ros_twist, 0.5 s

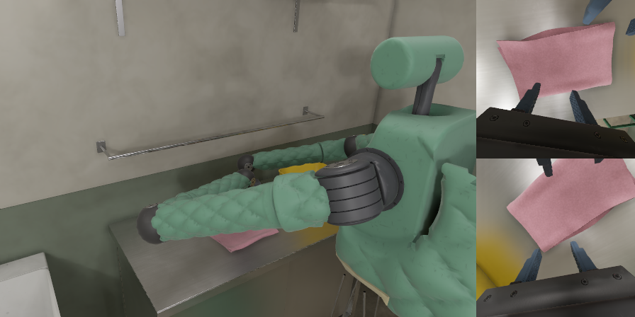R 781 -90 86, -12 -1 -99, 44 90 -7, 57. L 690 13 88, -1 -5 -100, -45 -89 5, 58. Base. Camera -270 881 948, 70 -59 -40, -64 -77 3

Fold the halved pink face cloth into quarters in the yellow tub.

right_twist: {linear: {x: -0.003, y: 0.118, z: -0.015}, angular: {x: 0.10, y: -0.08, z: 0.64}}
right_gripper: {position: 0.064}
left_twist: {linear: {x: -0.044, y: -0.035, z: -0.016}, angular: {x: 0.05, y: -0.10, z: 0.64}}
left_gripper: {position: 0.064}
cmd_vel: {linear: {x: 0.000, y: 0.000}, angular: {z: 0.000}}
